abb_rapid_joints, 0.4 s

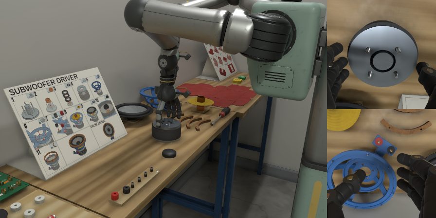R joints 118 34 -130 89 -67 23 48, 588 -274 1022, -1 0 -100, -6 100 0, 48, tips 0 -34 145, 23 32 147, 0 32 147, -23 32 147. L joints 99 10 -112 101 -68 6 90, 462 3 928, -2 0 -100, 1 100 0, 107, tips 0 65 145, 23 -65 146, 0 -60 147, -23 -60 147. Torso joints 784. Base. Camera -92 1073 1380, 45 -84 -32, -88 -48 3
T_ROB_R: MoveAbsJ [117.5,34.3,-130.0,89.5,-66.7,22.8,48.4], vmax, fine, tool0;
T_ROB_R: g_MoveTo 48.0;
T_ROB_R: Set_thumb [0.0,-34.0,145.1];
T_ROB_R: Set_index [23.0,31.8,147.0];
T_ROB_R: Set_middle [0.0,31.8,147.0];
T_ROB_R: Set_ring [-23.0,31.8,147.0];
T_ROB_L: MoveAbsJ [98.9,9.8,-112.0,100.7,-68.0,5.7,89.8], vmax, fine, tool0;
T_ROB_L: g_MoveTo 107.3;
T_ROB_L: Set_thumb [0.0,64.6,144.8];
T_ROB_L: Set_index [23.0,-64.6,146.0];
T_ROB_L: Set_middle [0.0,-60.4,146.5];
T_ROB_L: Set_ring [-23.0,-60.2,146.6];
Set_torso [784.3];
Set_base [0.0,0.0,0.0];

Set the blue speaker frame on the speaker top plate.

T_ROB_R: MoveAbsJ [117.5,34.4,-129.9,89.5,-66.7,22.7,48.5], vmax, fine, tool0;
T_ROB_R: g_MoveTo 47.9;
T_ROB_R: Set_thumb [0.0,-34.4,145.0];
T_ROB_R: Set_index [23.0,31.3,146.4];
T_ROB_R: Set_middle [0.0,31.3,146.4];
T_ROB_R: Set_ring [-23.0,31.3,146.4];
T_ROB_L: MoveAbsJ [99.3,10.0,-111.6,101.1,-68.4,6.1,90.0], vmax, fine, tool0;
T_ROB_L: g_MoveTo 105.5;
T_ROB_L: Set_thumb [0.0,61.9,145.0];
T_ROB_L: Set_index [23.0,-61.0,146.4];
T_ROB_L: Set_middle [0.0,-61.2,146.5];
T_ROB_L: Set_ring [-23.0,-60.9,145.9];
Set_base [-0.1,-0.1,0.0];
